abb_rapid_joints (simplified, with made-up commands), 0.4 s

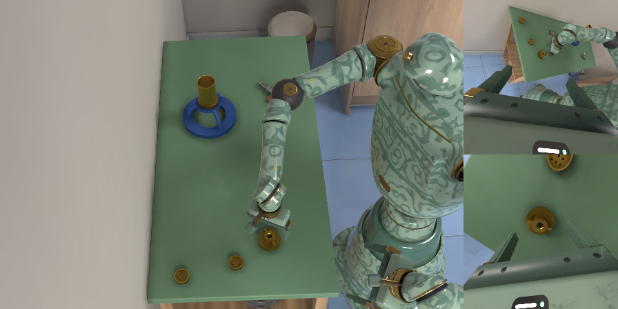R joints 95 5 -111 66 -106 84 -5, 531 -18 69, -1 0 -100, 65 -76 0, 98. L joints 77 69 -37 94 -96 110 -43, 469 328 389, 25 -70 -67, -70 -61 38, 110. Torso joints 361. Base. Camera 941 795 1698, -21 -55 -81, -92 40 -4
T_ROB_R: MoveAbsJ [95.5,4.6,-111.0,65.9,-105.7,84.4,-5.3], v10, fine, tool0;
T_ROB_R: g_MoveTo 98.3;
T_ROB_L: MoveAbsJ [77.4,69.1,-36.9,94.0,-96.1,110.1,-43.5], v10, fine, tool0;
T_ROB_L: g_MoveTo 110.0;
Set_torso [361.0];
Set_base [0.0,0.0,0.0];

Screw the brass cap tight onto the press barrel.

T_ROB_R: MoveAbsJ [93.9,4.1,-111.2,64.8,-106.3,83.0,-4.8], v30, fine, tool0;
T_ROB_L: MoveAbsJ [77.4,69.1,-37.0,93.9,-96.2,110.1,-43.5], v10, fine, tool0;
Set_base [0.1,0.1,0.0];
